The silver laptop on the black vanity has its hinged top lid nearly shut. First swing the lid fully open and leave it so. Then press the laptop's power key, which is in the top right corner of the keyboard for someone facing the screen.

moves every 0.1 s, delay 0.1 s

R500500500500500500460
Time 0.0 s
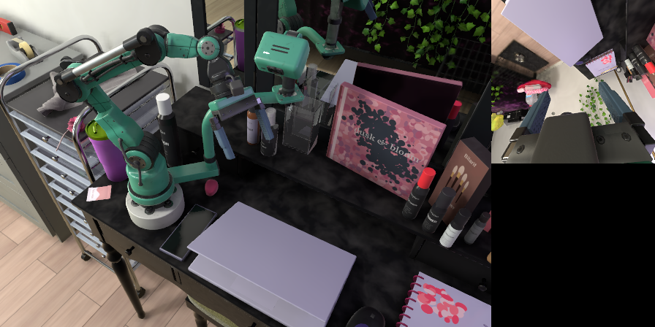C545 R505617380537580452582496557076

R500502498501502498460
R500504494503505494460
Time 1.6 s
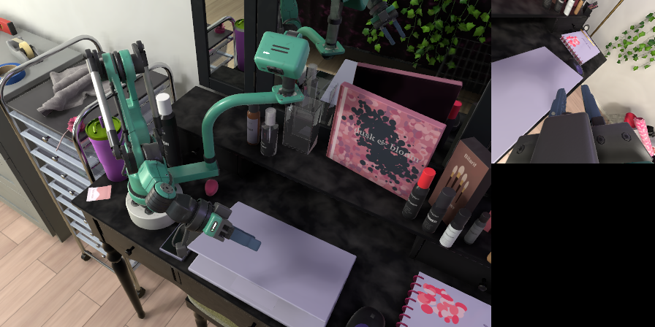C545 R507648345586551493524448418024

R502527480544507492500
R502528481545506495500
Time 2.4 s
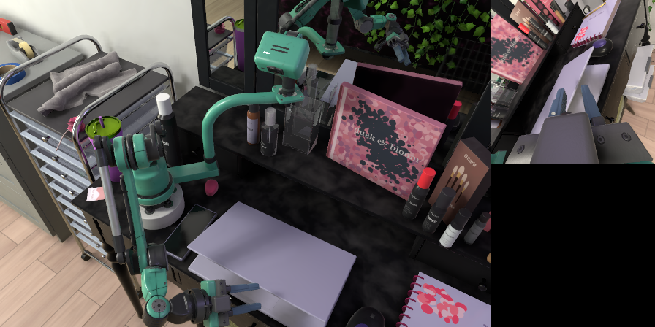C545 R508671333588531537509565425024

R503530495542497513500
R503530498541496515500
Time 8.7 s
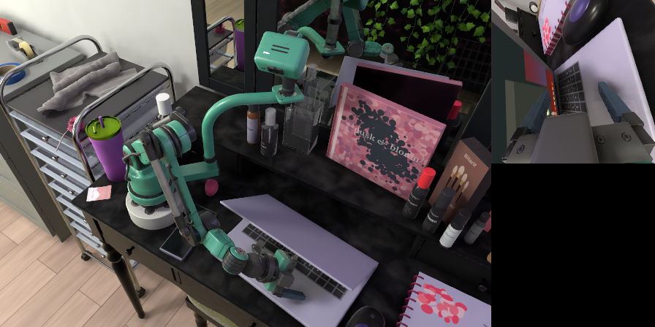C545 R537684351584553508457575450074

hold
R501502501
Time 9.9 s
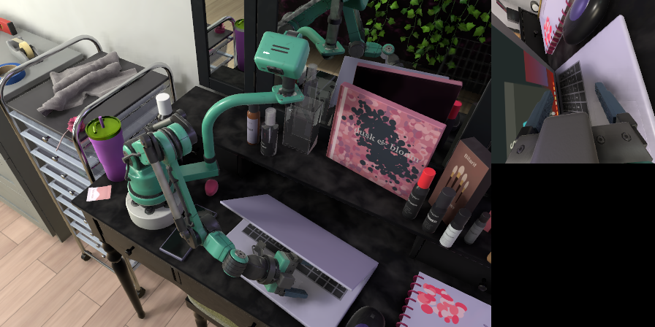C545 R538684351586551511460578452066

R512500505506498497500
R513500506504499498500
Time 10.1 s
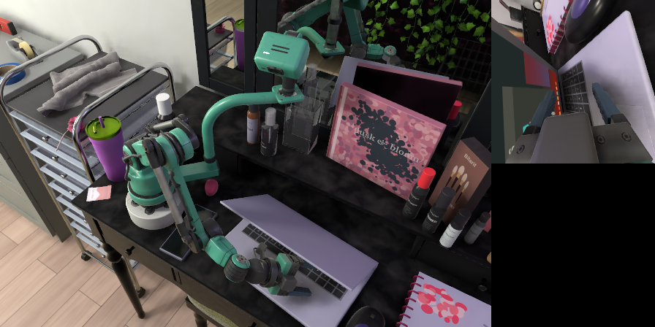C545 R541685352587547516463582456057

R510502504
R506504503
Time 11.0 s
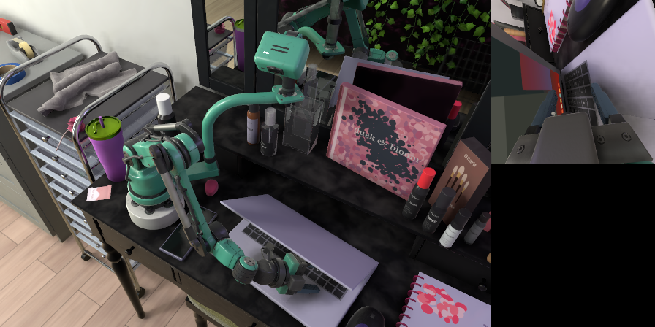C545 R544685353587545517465583457053

R504504504494501504500
R505504504493501505517
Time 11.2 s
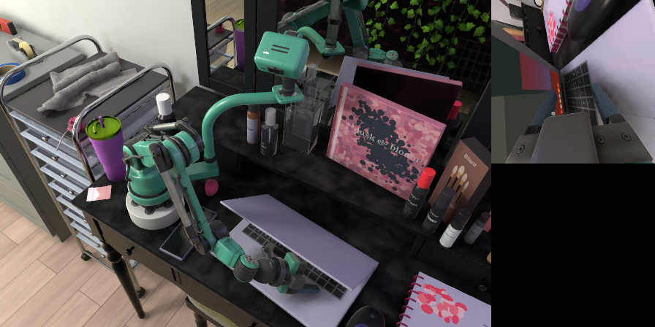C545 R544685354587548515463581454057

R504507504491502507500
R504508504489502508512
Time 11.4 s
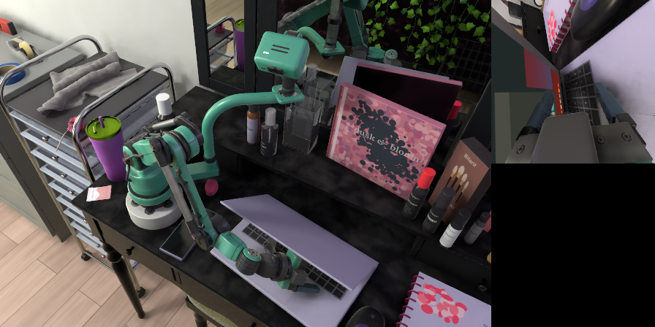C545 R545685354586550512461578451064

R505508505486503509500
R505510504485503510500
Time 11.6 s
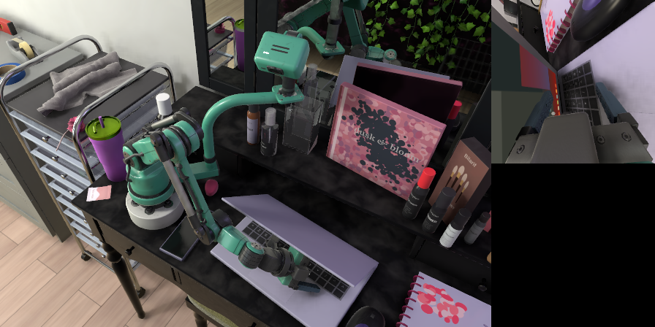C545 R545685355583555507456572445069

R505511504485503510500
R504511503485503510500
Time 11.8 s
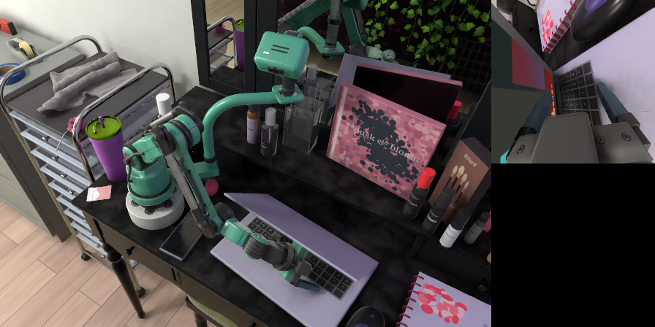C545 R546685356581559501453565441069

R504511503485502511500
R504512502485502511500
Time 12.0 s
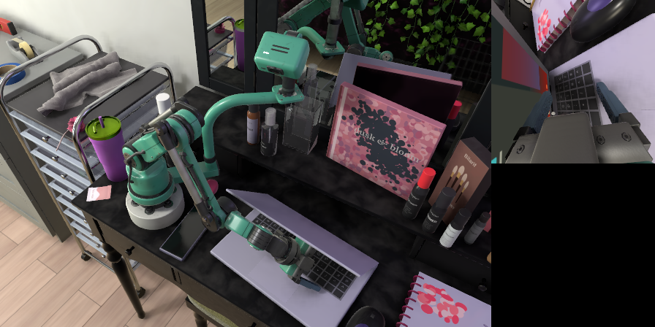C545 R546686357577563494448556435069

R503512502486502512500
R503512501487501512500
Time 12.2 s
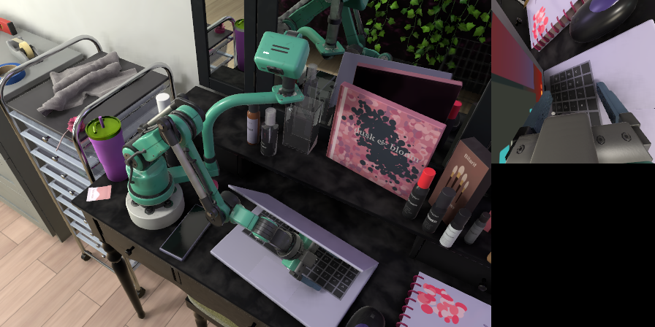C545 R547688357572568485444543430069

R503512501488501511500
R502511500489501510500
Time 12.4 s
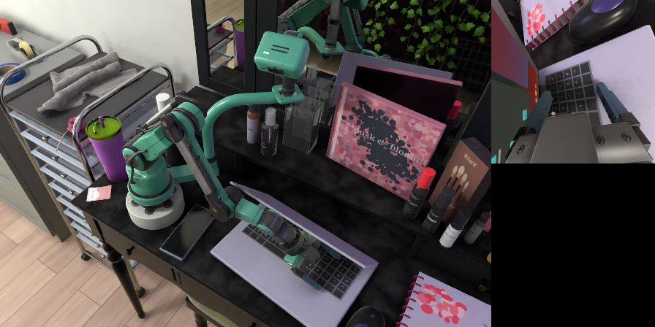C545 R547689358568571480441535427070

R501511499492501508500
R501509498495501506500
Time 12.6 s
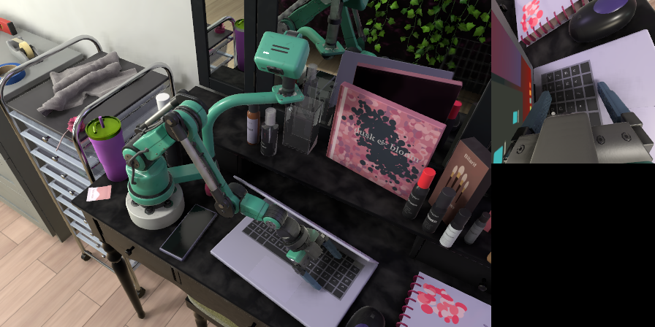C545 R548690358561574472439523424073

R501508498498500504500
hold
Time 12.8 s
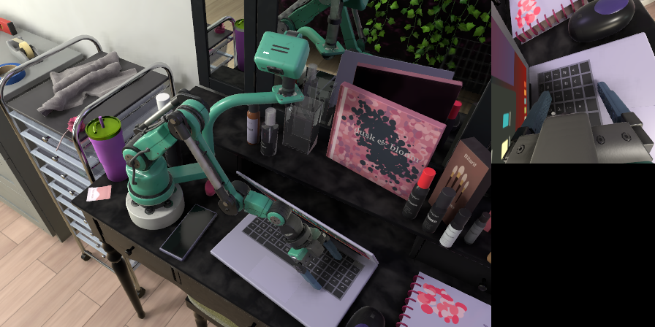C545 R548690358559575469438517424073

R500506498501500500500
hold
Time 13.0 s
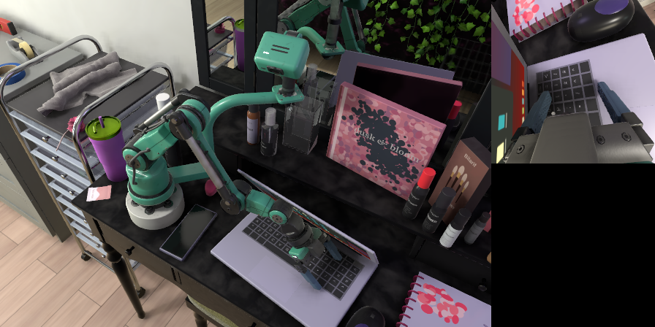C545 R548691358558575469438516424073

hold
R500499498504500498500
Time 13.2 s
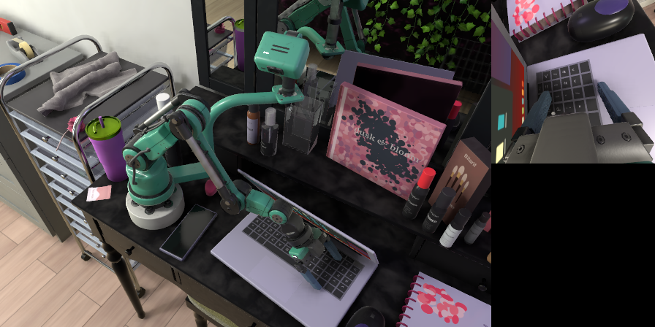C545 R548691358558575468438516424073

R496494498506500498463
R482494499505500504500
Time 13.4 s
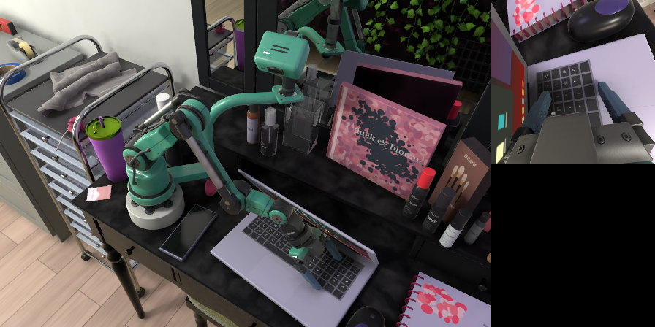C545 R548690358559575470438518424076

R467498501502499512500
R457501502501498518500
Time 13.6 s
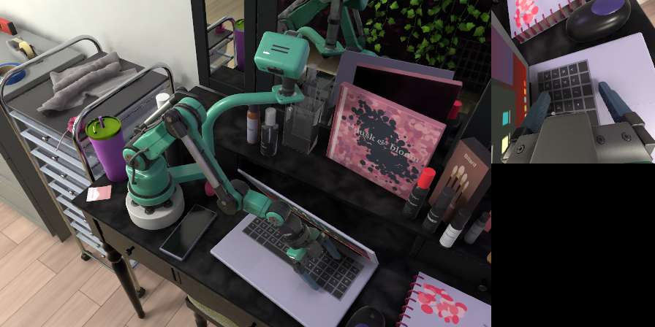C545 R543689358555578472437518424068

R454503503500499520500
R456502503499500520500
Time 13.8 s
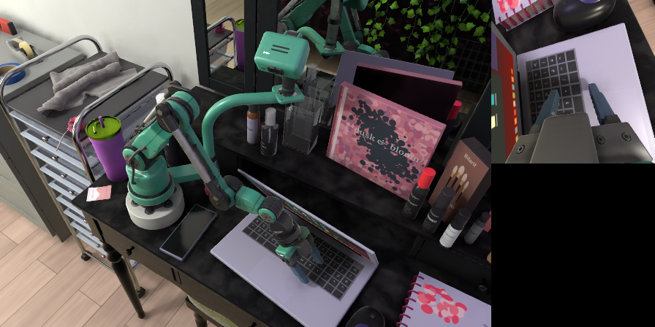C545 R534689358545585474436510424036

R462502504498500518500
R472505504498500515500
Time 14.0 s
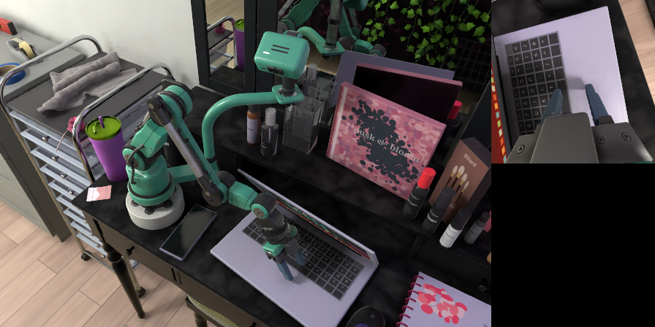C545 R525690359533590472436500424036

R485509503499500509500
R494509502499500504500
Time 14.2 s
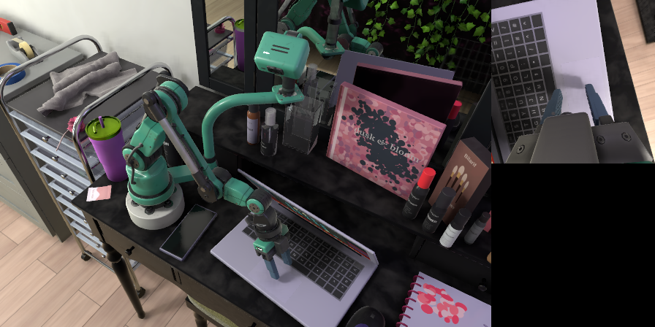C545 R520691360524593471436493424036

R499508501499500503500
R501505500497501506500
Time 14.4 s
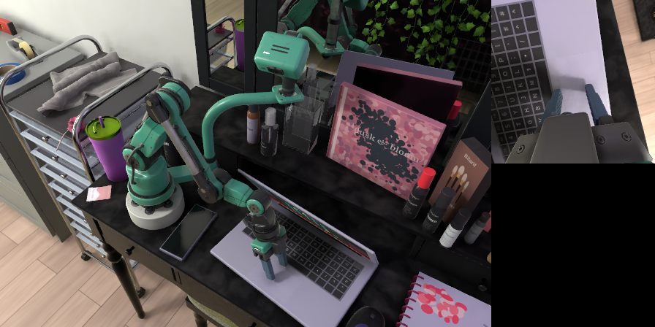C545 R520692360523593471436492424036

R500505500495501511500
R500505500493501515500
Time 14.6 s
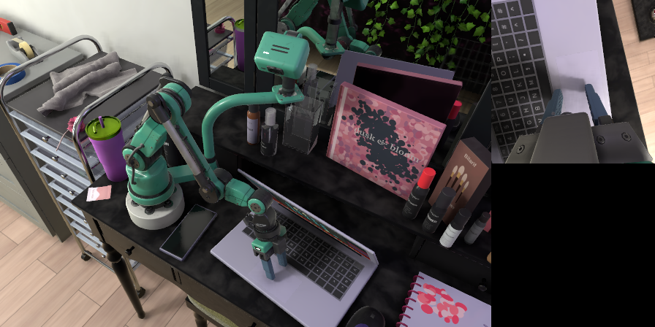C545 R520692360518593469436487424036

R501504500491501518500
R500504500490502518500
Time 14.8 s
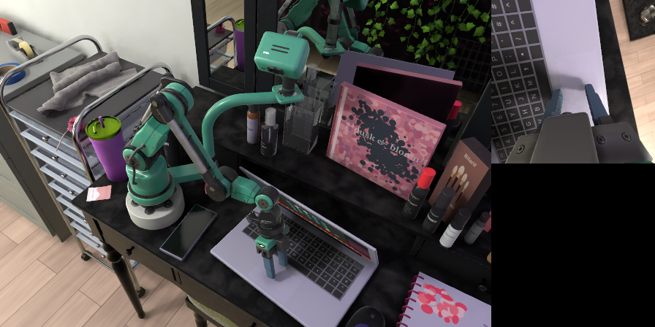C545 R520692360509593465437478425035

R500504500490503518500
R499505499491504517500
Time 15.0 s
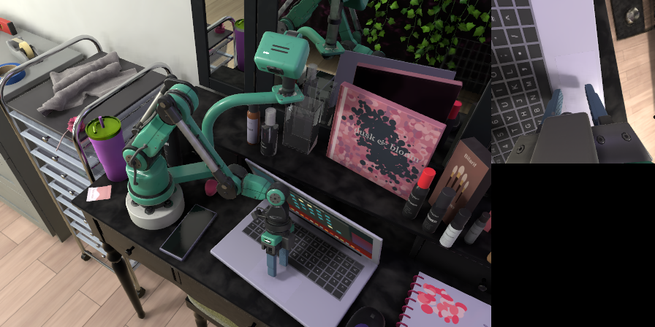C545 R520691361500592460439468427035

R496505497491504517500
R490506492493503513500
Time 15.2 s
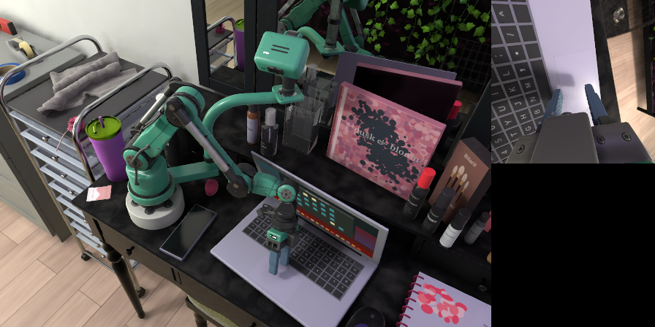C545 R520690361487588454442455432035

R483507487494502510500
R478508483496501507500
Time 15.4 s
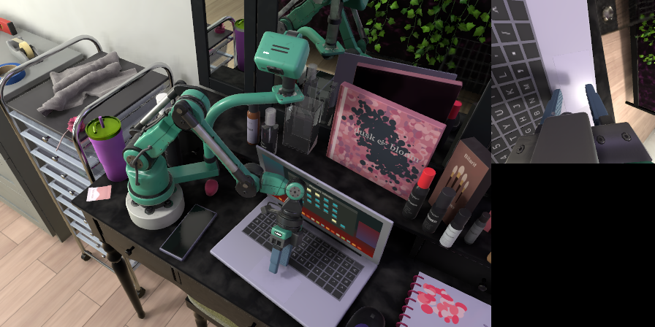C545 R519690360480585451444449434036

R479508483
R483508485497500503500
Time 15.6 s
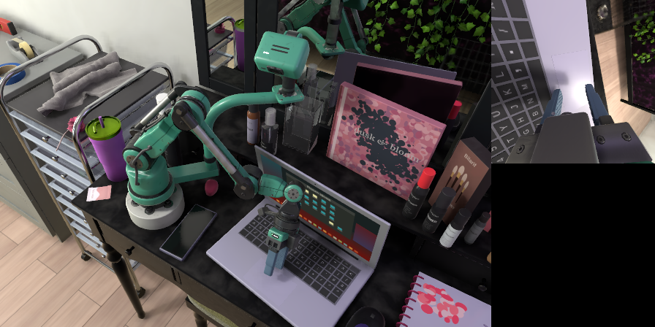C545 R515690358477584450446447435035

R488508489497500503500
hold
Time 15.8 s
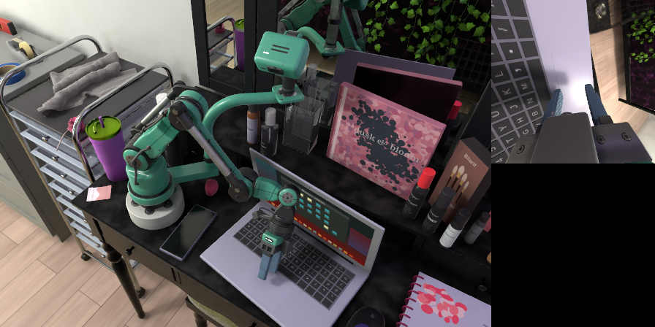C545 R513690356477583450446446435035

hold
hold
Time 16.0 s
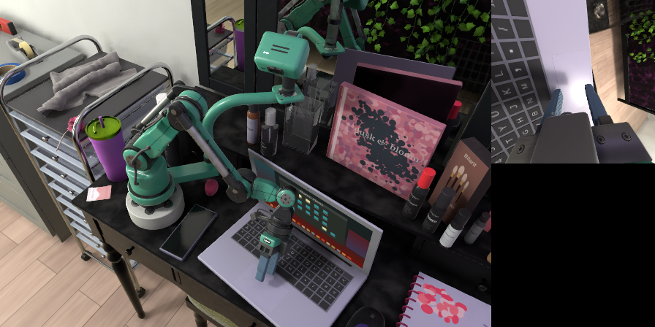C545 R512690356476583450446445436035

R497508495496500503500
R497508496494501505500
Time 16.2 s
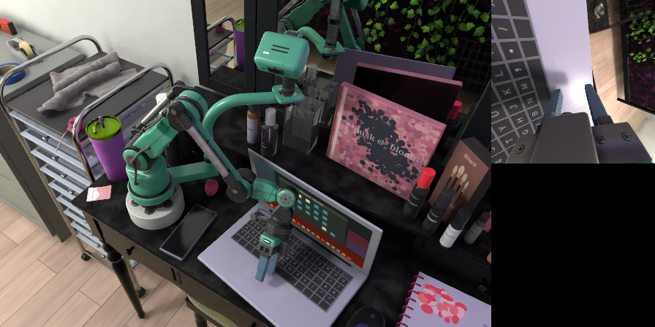C545 R512690356475582449447445436035

R497507496490501509500
R497506497487501511500
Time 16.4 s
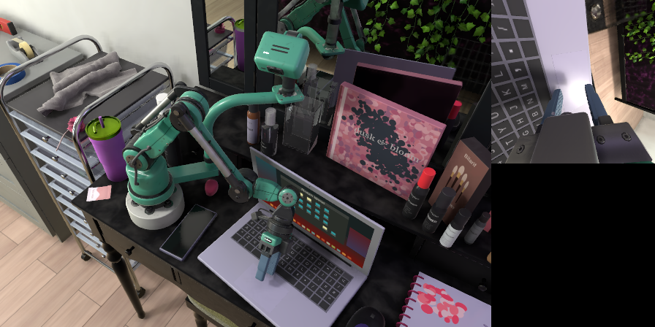C545 R512689356471579445449439439035

R497506497485502513500
R498506497484502513500
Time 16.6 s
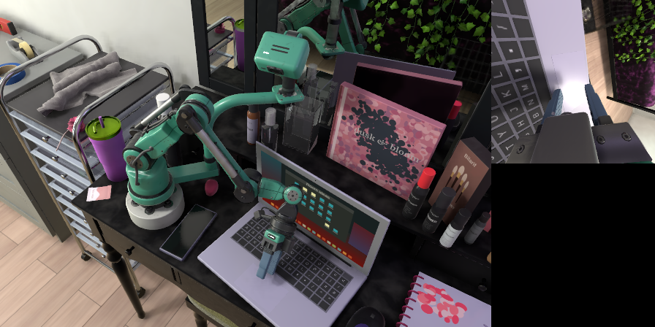C545 R513689356465571439453430446035

R498506497484502514500
R498506496484501513500
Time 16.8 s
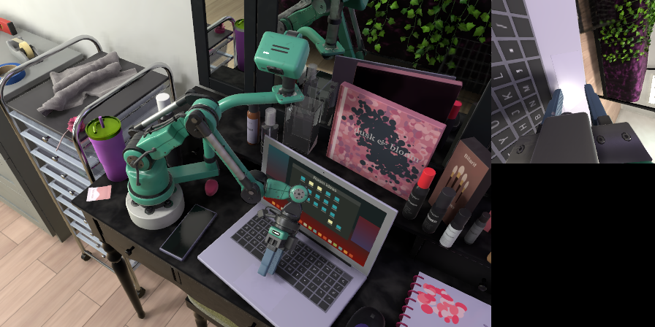C545 R513688357459561433459421453034

R498506496485501513500
R498507497486500512500
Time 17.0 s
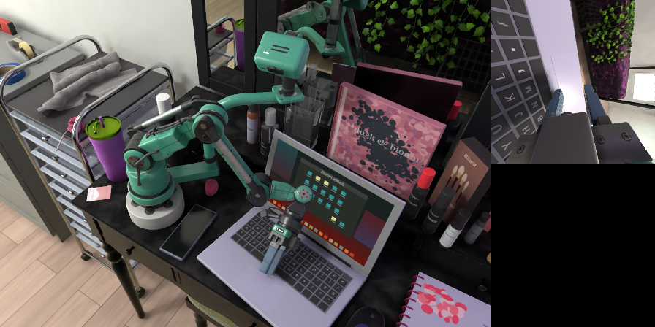C545 R513688357453550427466414462033

R498507496489500509500
R497507495493500506500
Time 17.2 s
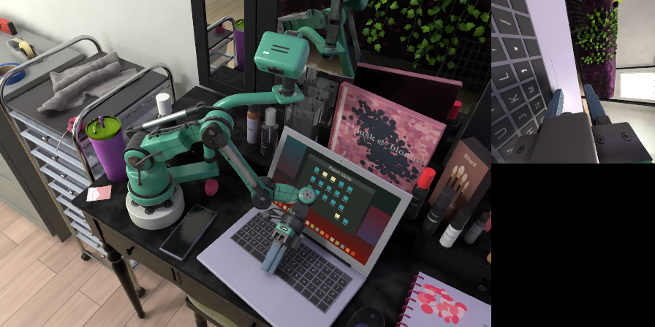C545 R514688358450541424473409469032

R497508495496500503500
hold
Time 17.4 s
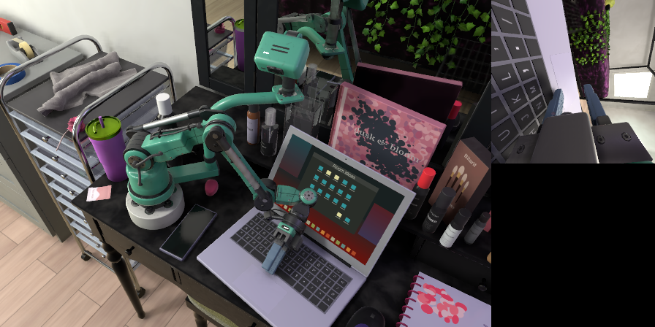C545 R514688357449538423475408471032

R497508495
hold
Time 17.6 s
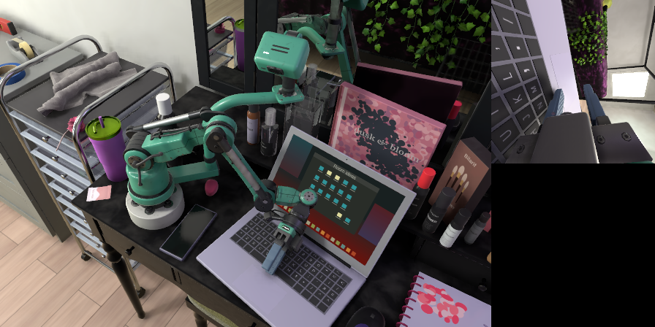C545 R514688357448536422475407473032

R497507495501500499500
R496504494504499496500
R496501494508497491468
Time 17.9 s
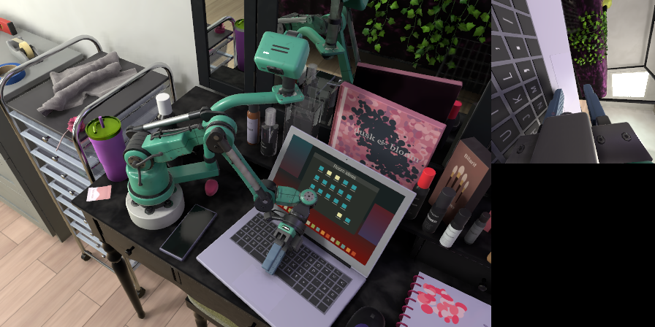C545 R513687357449538423475407472032

R500496493514495483500
R506493495519494476500
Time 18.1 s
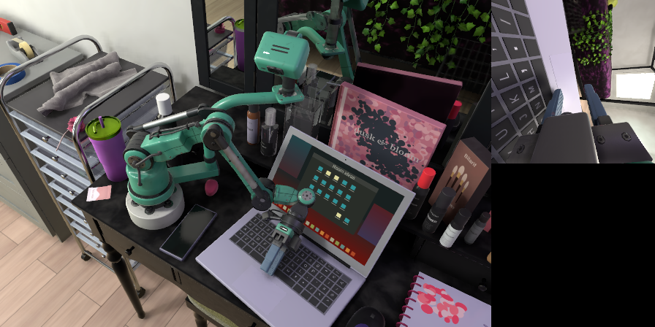C545 R513687356454546424469412465036

R518494499522493471500
R530498502522494470500
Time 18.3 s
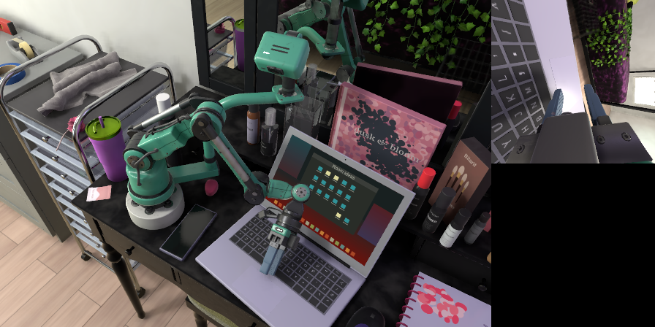C545 R514686355467564431456425451011

R543501504522495469500
R550503504521496469500
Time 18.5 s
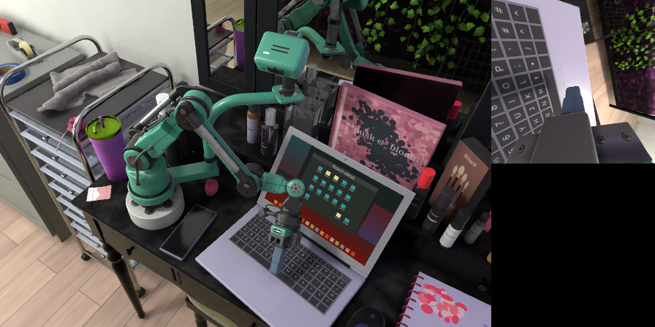C545 R521686356485579441444444439000

R555502503521496469500
R554501502520497469500
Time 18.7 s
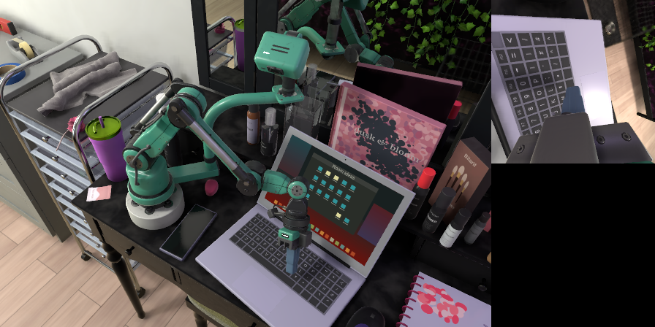C545 R532686357505589454436468431000

R551502501521499469500
R549502499521500467500
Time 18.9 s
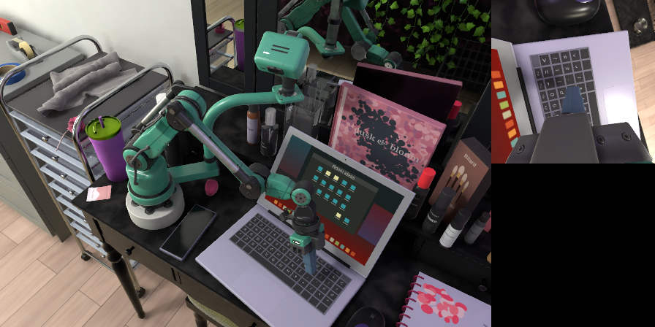C545 R543686357525591467432492427000

R542503498521501467500
R532503498520502469500
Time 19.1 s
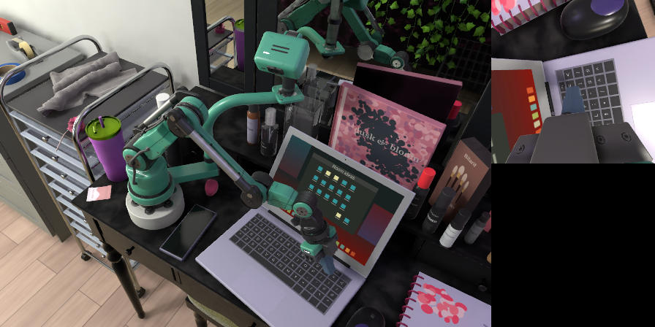C545 R552687357545587480433518428000

R521503498518502473500
R511502499514502480500
